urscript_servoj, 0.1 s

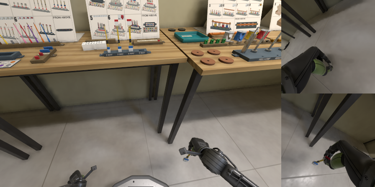R joints -13 48 -25 127 2 -70 63, 336 -279 386, -1 -1 -100, 97 -26 0, 3, tips 14 36 124, 23 55 125, 6 54 126, -10 43 56, -22 42 51. L joints 12 36 -81 55 -11 -48 143, 263 393 95, 0 0 -100, -57 -82 0, 1, tips 16 -35 125, 16 -57 126, 7 -45 64, -10 -42 58, -22 -41 52. Torso joints 62. Base. Head 0 43. Camera 102 0 1036, 73 0 -68, 0 -100 0
servoj([-0.2335, 0.8454, -0.4277, 2.2115, 0.0325, -1.2259, 1.0948]) # right
rq_move(246) # right
set_thumb([0.014, 0.036, 0.124]) # right
set_index([0.023, 0.055, 0.125]) # right
set_middle([0.006, 0.054, 0.126]) # right
set_ring([-0.010, 0.043, 0.056]) # right
set_little([-0.022, 0.042, 0.051]) # right
servoj([0.2069, 0.6293, -1.4062, 0.9608, -0.1979, -0.8409, 2.4916]) # left
rq_move(253) # left
set_thumb([0.016, -0.035, 0.125]) # left
set_index([0.016, -0.057, 0.126]) # left
set_middle([0.007, -0.045, 0.064]) # left
set_ring([-0.010, -0.042, 0.058]) # left
set_little([-0.022, -0.041, 0.052]) # left
set_torso([0.062])
set_base([0.000, 0.000, 0.0000])
set_head([-0.0009, 0.7512])

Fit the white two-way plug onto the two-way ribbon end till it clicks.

servoj([-0.2312, 0.8452, -0.4279, 2.2102, 0.0341, -1.2259, 1.0939]) # right
rq_move(255) # right
set_thumb([0.016, 0.050, 0.120]) # right
set_index([0.022, 0.049, 0.123]) # right
set_middle([0.006, 0.046, 0.121]) # right
servoj([0.2090, 0.6265, -1.4110, 0.9542, -0.1967, -0.8370, 2.4950]) # left
rq_move(254) # left
set_thumb([0.016, -0.045, 0.122]) # left
set_index([0.017, -0.048, 0.123]) # left
set_ring([-0.011, -0.042, 0.057]) # left
set_little([-0.021, -0.040, 0.053]) # left
set_torso([0.087])
set_base([0.000, 0.000, 0.0004])
set_head([0.0014, 0.7516])
